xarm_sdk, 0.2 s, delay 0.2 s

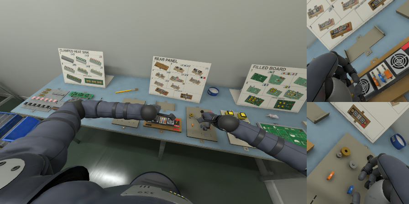R 495 -227 850, -2 1 -100, 100 6 -2, 13, tips 17 27 106, 17 67 107, 6 43 74, -10 40 66, -21 39 60. L 473 62 873, 0 0 -100, -100 4 0, 0, tips 18 -37 107, 19 -56 108, 6 -43 74, -10 -40 66, -22 -39 60. Base. Camera 127 14 1427, 64 13 -76, 19 -98 0
right.set_servo_cartesian([494.9, -227.4, 849.9, -179.1, -0.5, 93.6])
right.set_gripper_position(115)
right.move_thumb(17.3, 26.9, 105.8)
right.move_index(17.3, 66.9, 107.5)
right.move_middle(6.5, 43.0, 73.6)
right.move_ring(-9.9, 39.9, 66.2)
right.move_little(-21.5, 39.2, 59.7)
left.set_servo_cartesian([473.0, 62.4, 873.0, 180.0, -0.2, -92.4])
left.set_gripper_position(0)
left.move_thumb(17.6, -37.3, 106.6)
left.move_index(18.7, -56.3, 107.8)
left.move_middle(6.4, -43.4, 73.9)
left.move_ring(-9.9, -40.1, 65.9)
left.move_little(-21.6, -38.9, 59.6)
base.move(0.0, 0.0, 0.0)

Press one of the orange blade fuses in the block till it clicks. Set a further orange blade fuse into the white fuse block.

right.set_servo_cartesian([499.9, -284.1, 835.1, -180.1, 0.2, 93.6])
right.move_thumb(17.3, 27.3, 105.6)
right.move_index(17.0, 66.8, 107.5)
right.move_middle(6.5, 43.9, 73.0)
right.move_ring(-9.9, 40.0, 66.3)
right.move_little(-21.3, 39.2, 59.7)
left.set_servo_cartesian([470.3, 45.4, 862.7, 180.0, -0.2, -89.4])
left.move_thumb(17.5, -37.3, 106.6)
left.move_index(18.1, -56.6, 108.4)
left.move_middle(6.3, -43.5, 73.4)
left.move_ring(-10.0, -40.1, 65.3)
left.move_little(-21.0, -38.9, 58.9)
